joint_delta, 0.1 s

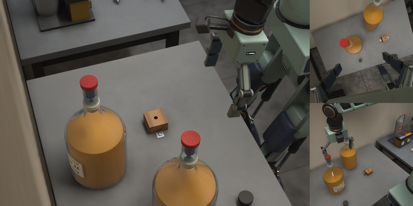R joints -67 13 -27 101 -1 60 42, 397 307 443, 17 0 -99, 0 -100 0, 138. Torso joints 400. Base. Camera 735 969 1286, -17 -61 -77, -97 26 1

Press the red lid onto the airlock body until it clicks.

done
